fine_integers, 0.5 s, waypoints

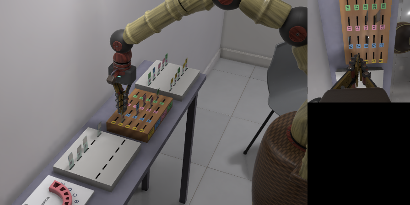R 677 249 110, 0 0 -100, -95 -31 0, 0. Base. Camera -284 1226 1083, 52 -63 -57, -76 -65 3
67747,24924,10982,25349,-18490,38,0,0,0,0

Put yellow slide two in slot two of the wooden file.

67720,24968,9824,25353,-18503,51,0,0,0,0
